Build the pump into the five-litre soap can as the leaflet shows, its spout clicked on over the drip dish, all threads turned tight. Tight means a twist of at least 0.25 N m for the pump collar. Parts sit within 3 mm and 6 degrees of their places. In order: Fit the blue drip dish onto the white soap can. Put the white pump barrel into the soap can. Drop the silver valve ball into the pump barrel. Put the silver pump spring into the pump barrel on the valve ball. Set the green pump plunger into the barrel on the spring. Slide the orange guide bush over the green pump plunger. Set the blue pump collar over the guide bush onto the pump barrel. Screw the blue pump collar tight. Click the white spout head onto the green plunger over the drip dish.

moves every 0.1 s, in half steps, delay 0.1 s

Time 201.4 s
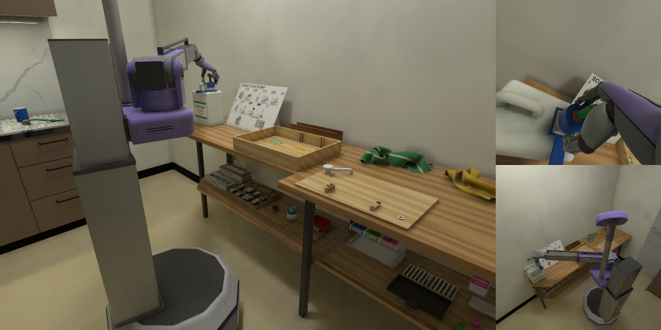C522 R434550732501600500590499543059t516511622i524586623m506584623r492529569l482530561e411501691

R500498498500478502500t500501500i500498500m500499500r500501503l500501503
R500498498500454500500t500501500r500501503l500501502
R502498498500428500500r500501503l500501502
R502498498500410500500r500501503l500501502
R502496498500400500500r500501504l500501505
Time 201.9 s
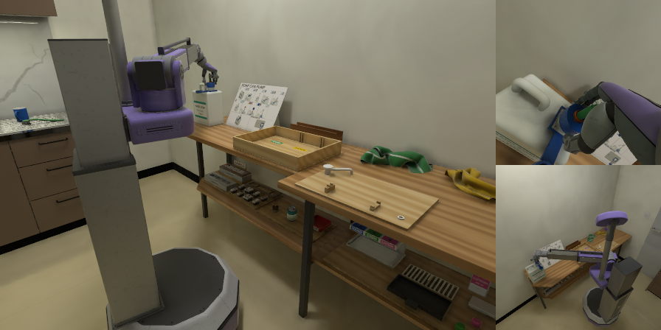C522 R434550733500600499570500572057t515512622i524584623m506584623r492531575l482532566e416502686

R502496496502398500500
R502496498502398502500
R502498498500398502500
R502498500500398502500l500500501
R500498498502402502500
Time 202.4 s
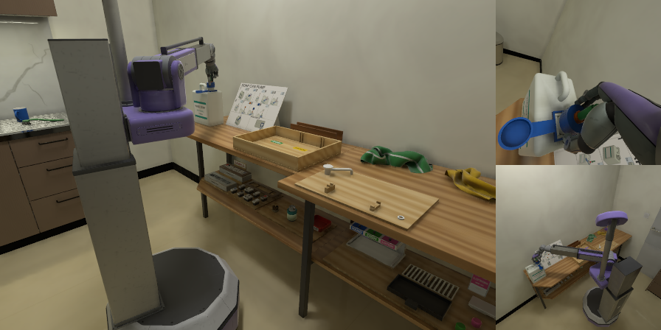C522 R434550732501600499490501600057t515512622i524584623m506584623r492532578l482532570e435501680

R500496498502414502500
R500496498500430502500t500501500i500499500m500498500
R500496498500458502500t500504500i500496500m500495500
Ri500496500m500495500
Rt500504500i500496500m500495500
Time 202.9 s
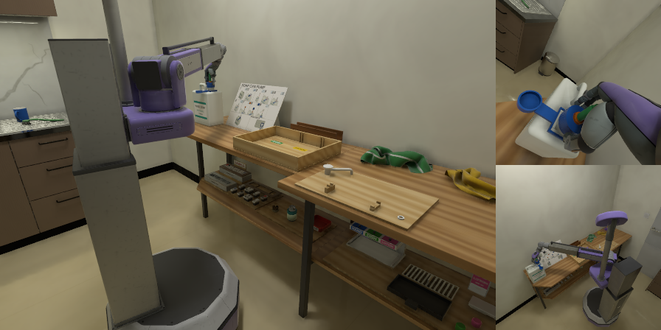C522 R434550733500600501438500578052t515514622i524581623m506581623r492532579l482532570e449501688

Rt500498500i500496500m500495500
Ri500495500m500499500
Rt500506499i500497500m500496499r500500499
Rt501524495i499490499m500487497r500499496l501500497
Rt503539487i498481496m499479493l502499496
Rt504542484i498478496m499477492r500499496
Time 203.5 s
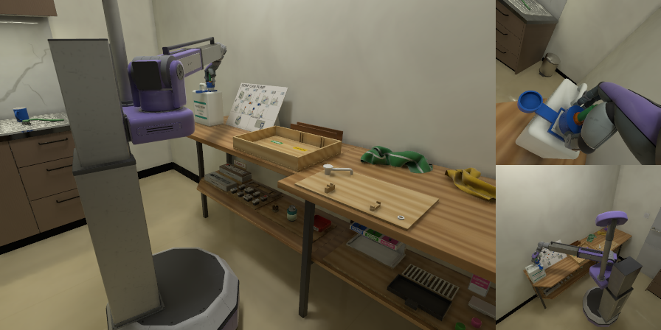C522 R434550733500600500437500578046t516516622i524576623m506577623r492532578l482532570e450501688

R502498498500504500500t504543483i498476495m499474491r500499496l502499496
R502498498500524500500r500499496l501499496
R500498498500548500500t503539485i497479496m500476492r500499496l501499496
R500498498500572500500t502533489i497484497m500481494r500499496l501499496
R500500496500588500500t501524494i498488498m500485496r500499496l501500496
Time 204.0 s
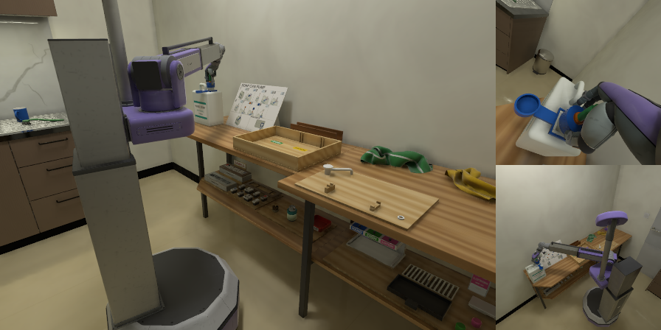C522 R434550733500600500450500587043t516517622i525575623m506576623r492530572l483530563e447501685

R502500496500600500500t501517496i498492499m500489497r500499496
R500498496500602498500t501512498i498494499m500491498r500499496l500500498
R500498496500602498500t501508499i498495500m500492499r500500496l500501498
R500498496500602498500t501511498i499491499m499488497
R500498494500602498500t502521494i498485498m499483495l500501501
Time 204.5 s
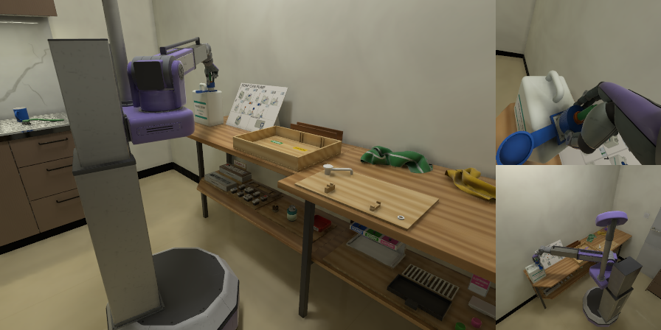C522 R434550733499600500529501596046t515517622i524577623m507578623r492528567l483530558e428501680

R500500494500600498500t503534488i498478496m499476492r500501498
R500498494500588498500t503540485i497475495m499474491
R500498494500568498500t503540484m499473490r500500498l501500500
R500498494498540500500t502539485m499474491
Rt501534488i497480496m500479493r499500498
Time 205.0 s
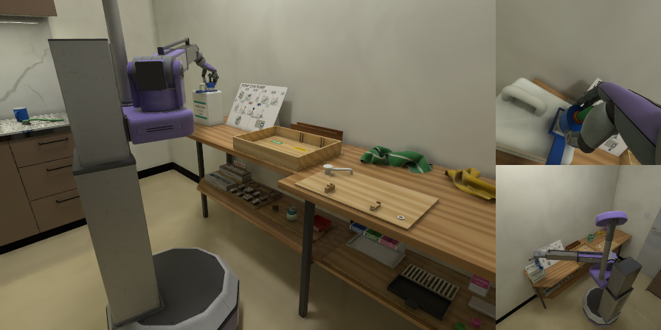C522 R434550733500600501587499550043t517518622i524576623m506577623r492529565l483531558e413502690

R500498494498504500500t500527492i498484498m500482495
Rt499520495i498488499m500486497
R498498494t498514497i498491499m499489497r500500498
R500498498500500500500t498512498i498492499m499490498
hold
hold
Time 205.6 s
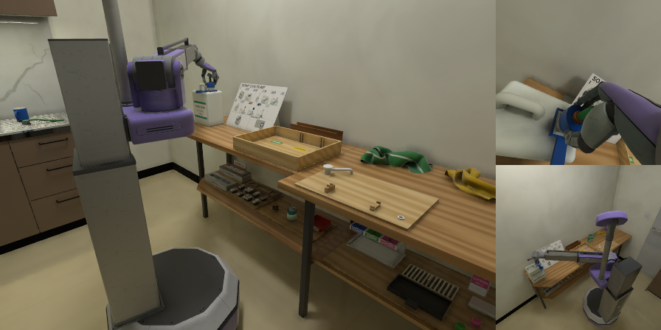C522 R434550733500600501590499543045t516517622i524577623m506577623r492529564l483531557e411502692

Rt499514497
R500498498500500500500
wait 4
Rt499507499i500496500m500495499r500500499l500500501
Rt500499500i501500500m501500500r500500501l501500500
Ri500501500m500501500r499500500l501500500
Rr500500499l501500500
Rt500499500i499501500m500501500r500500499l499500500
Rm500501500l500500501
Rt500495500i500505500m500505500r500500501
Rt499496500i500505500m500505500r499501506l500500505
Rt499498500l500501509
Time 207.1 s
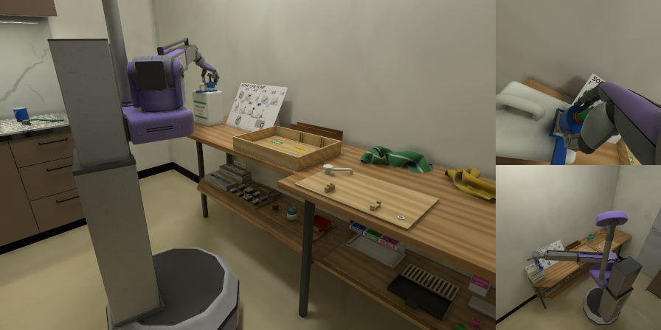C522 R434550733500600501591499542052t516513622i523580623m506580624r492529565l483531557e412502692

Rm500501499l500500506
R500498496498486500500t500501500r500501503l500500506
R498498494498464500500r500501503l500500505
R500498492498440500500r500501503
R500498494500418500500r500501503
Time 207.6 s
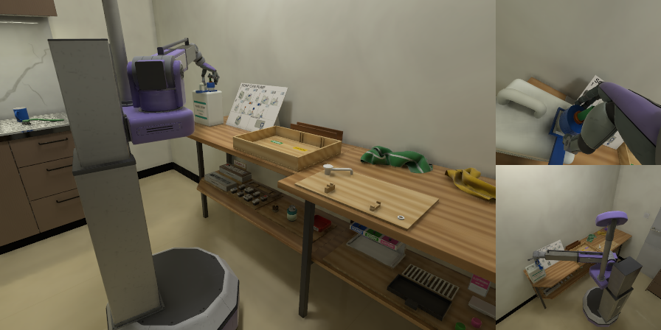C522 R434550733500600500586500552057t515511622i523583623m506584623r492530573l482531566e413502690

R502498496500404500500r500501503l500501502
R500496498502398502500l500501502
R502496498502398502500l500501502
R502496498502400502500l500501502
R502498498502400500500
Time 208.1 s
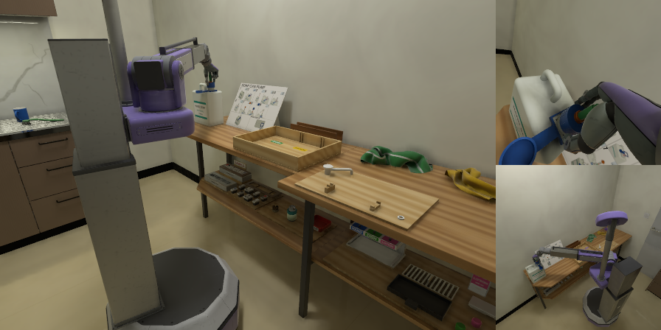C522 R434550732500600499524501597057t515511622i523583623m506584623r492532577l482532569e429502679

R500498498500398502500
R500496498500408502500
R502496500500422502500
R500498498500446502500t500504500i500498500m500497500
R500498498500472502500t500505500i500494500m500495500
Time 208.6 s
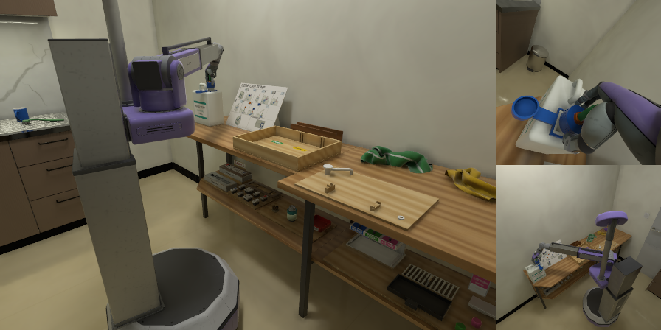C522 R434550732501600500448500585057t515511622i523583623m506584623r492532578l482532570e447501686

Ri500496500
Rt500503500i500497500m500495500
Rt500497500i500496500m500495500
Rm501500500
Rt500507499m500496499r500499500
Rt502526494i499490499m500488497r500498496l501499497
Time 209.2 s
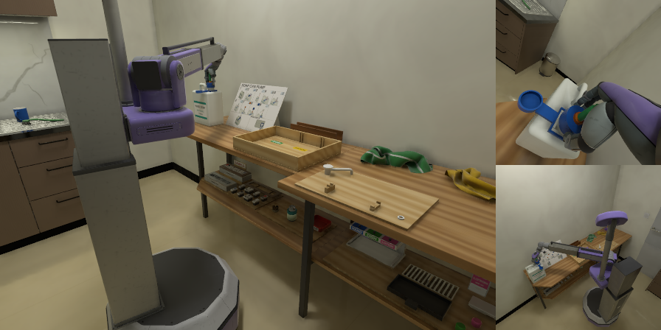C522 R434550733500600500438500578049t515513622i524577623m506578623r492532578l482532570e449502688

Rt503540486i498481496m499479493l502499496
Rt504542483i498478495m499477492r500499496
R500496498500512500500t504542482i498476494m499475491r500499496l502500496
R500496498500534500500i498476495r500499496l502500496
R500498498500562500500t504540483i498478495m500476492r500499496l501499496
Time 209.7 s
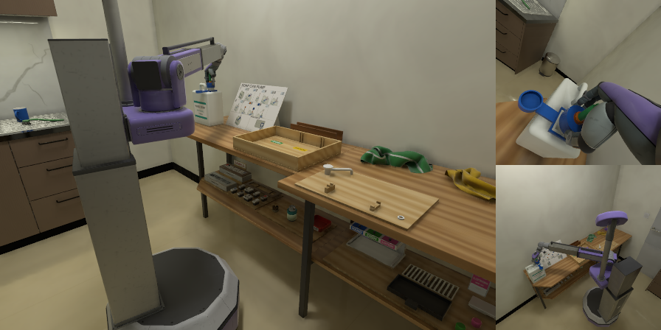C522 R434550732500600500439500579043t515518622i524575623m506577622r492530574l483531566e449502688

R500498496500584500500t503535488i498482497m500480495r500499496l501499496
R500498496500596500500t502527492i498486498m500484496r500499496l500499496
R500498496500600500500t502519496i498490499m500488498r500499496
R500498496500600498500t502513497i498492499m500490498r500499496l500500498
R500498496500602498500t501509498i498494499m500492498r500500496l501501498
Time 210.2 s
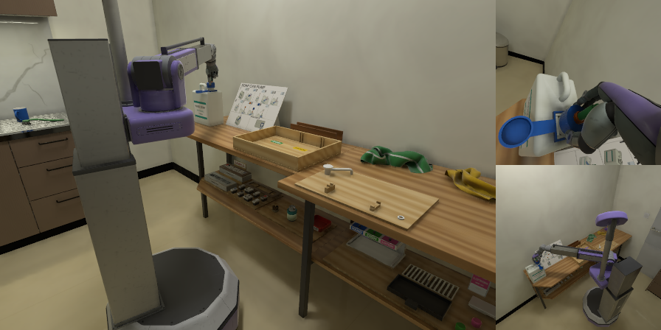C522 R434550733499600499503501600044t515518622i524576623m506578623r492528568l483530559e435502680

R500498496500602498500i499493499
R500498494500602498500t501516497i499488499m500486497l501501501
R500498494500594498500t502530491i498481497m499479494r499501499
R498498494500578498500t504541484i497474495m499473491l500500502
R498496494498554498500t504541483i497474494r499501498l500500501
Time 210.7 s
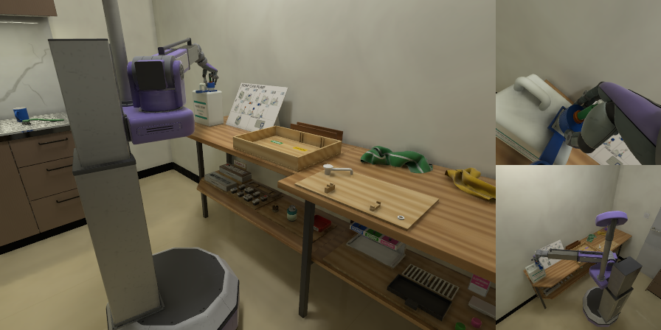C522 R434550733500600501577500564044t516518622i525577623m506578623r492528565l484531557e416502686

R498496494498528500500
Rt503537486i496477495m499476492l501500500
Rt502531489i496482497m499480494
Rt501523493i497486498m500484496r500500497l501500499
R500496496500500500500t500516496i498490499m501488497
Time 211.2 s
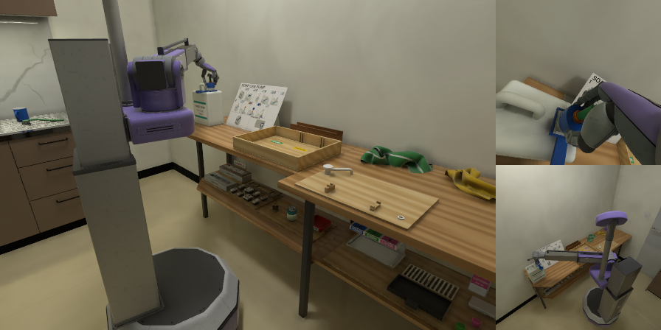C522 R434550733500600501590500543043t516519622i524577623m506578623r492529565l483531557e411502691

Rr500500498
Rl500500501
hold
R500498498500500500500
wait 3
Rt499517496i499490499
Rt500508499i499495500m500494499
R500496496t501500500i500501500m500501500r499500500
Rt500499500r499500500
Ri500501500m500501500r501500500
Rt500499500r501500500
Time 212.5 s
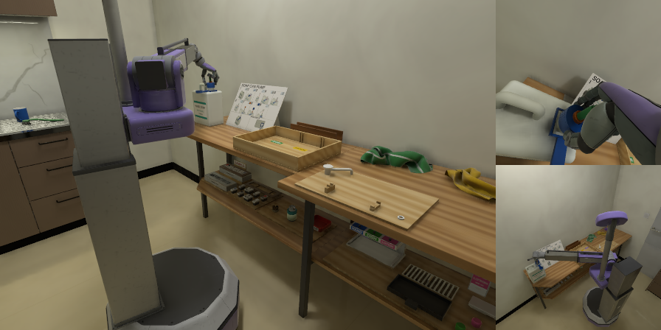C522 R434550733500600501590500543049t517515622i524579623m507580623r493529564l483531557e412502691

Rt500499500i500501500m500501500
Rt499495500i500506500m500505500r499500501l500500501
Rt499496500r499501507l500500506
R500498498i500503500m500503500r499501506l500500505
Rl500501509
R500498498498482500500t499500500m500499500r500501503l500501504
R498498496498454500500r500501503
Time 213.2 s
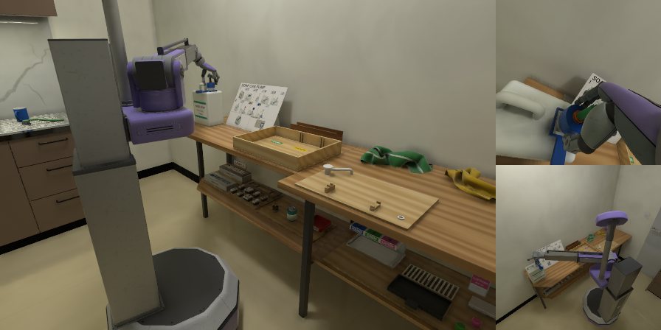C522 R434550733500600501590500543058t516511622i524584623m507584623r492530571l482531563e412502691

R500498494498422500500r500501503l500501502
R500498494500396500500r500501503l500501503
R500498496502382500500r500501503
R502498498502376502500l500501502
R502496498502374502500r500500502l500500504
